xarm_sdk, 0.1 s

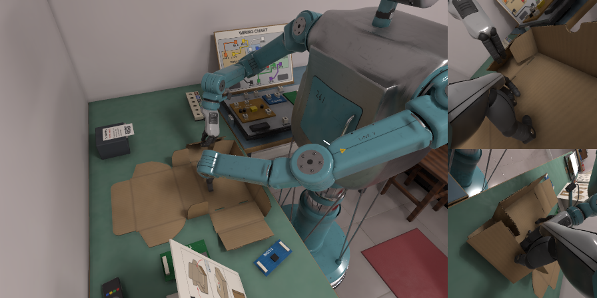R 424 -268 71, 29 -33 -90, 11 94 -31, 0, tips 13 41 124, 21 54 125, 4 56 126. L 464 -128 -1, 1 0 -100, 9 100 0, 31, tips 14 -16 107, 16 -78 107, 6 -44 74. Base. Camera 662 467 728, -29 -68 -67, -92 39 1
right.set_servo_cartesian([424.0, -268.1, 71.2, -161.1, 18.3, 179.3])
right.set_gripper_position(0)
right.move_thumb(13.2, 40.7, 124.2)
right.move_index(21.0, 53.6, 124.6)
right.move_middle(4.1, 56.4, 126.4)
left.set_servo_cartesian([463.7, -128.1, -0.6, 179.9, 0.5, 174.8])
left.set_gripper_position(270)
left.move_thumb(13.8, -15.5, 107.3)
left.move_index(15.9, -78.4, 107.4)
left.move_middle(6.0, -43.6, 74.4)
base.move(0.0, 0.0, 0.0)

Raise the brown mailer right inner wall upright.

right.set_servo_cartesian([426.2, -254.7, 92.7, -163.9, 18.0, 178.6])
right.move_thumb(17.4, 55.3, 119.1)
right.move_index(19.9, 46.0, 121.3)
right.move_middle(4.6, 47.7, 121.8)
left.set_servo_cartesian([460.6, -124.8, -13.7, 180.2, -0.1, 174.6])
left.set_gripper_position(298)
left.move_thumb(14.8, -12.9, 110.3)
left.move_index(15.9, -80.3, 108.5)
left.move_middle(6.1, -43.6, 74.5)
base.move(0.2, 0.2, 0.0)
